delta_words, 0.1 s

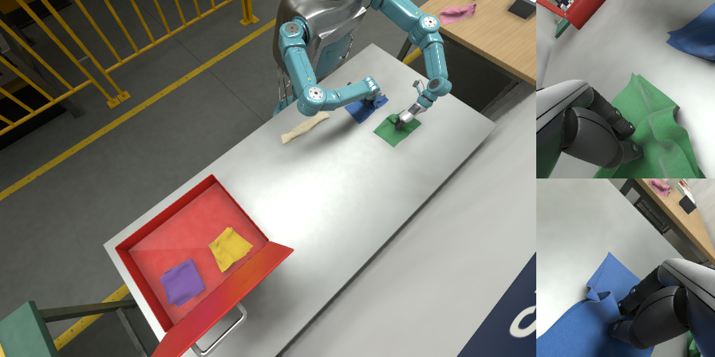R 454 1023 824, 0 100 0, 77 0 63, 0, tips 15 36 124, 22 49 125, 7 51 125. L 575 1022 687, 0 100 0, 77 0 64, 0, tips 15 -36 125, 21 -50 126, 6 -51 126. Base. Camera 1039, -4 92 39, 100 4 0

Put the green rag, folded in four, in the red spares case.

R left 1 up 5 tipaway 0t503531486i497480490m499490494 L up 5 away 1 tipaway 0t504466484i498521490m499510494 B500500500
